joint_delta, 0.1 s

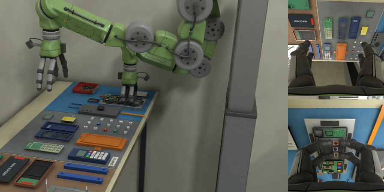R joints -10 -18 19 108 127 139 46, 365 -148 882, 0 0 -100, -2 100 0, 13, tips 18 -14 131, 18 14 130, -18 14 130, -18 -14 131. L joints 11 3 92 18 120 147 -160, 542 284 1110, 0 0 -100, 0 -100 0, 126, tips 18 74 147, 18 -74 147, -18 -74 147, -18 74 147. Torso joints 813. Base. Camera -27 1606 1616, 17 -92 -37, -98 -20 4

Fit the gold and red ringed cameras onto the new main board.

R501499501500499501499497t500503500i500497500m500497500r500503500 L500500500500500500500500 B500500500
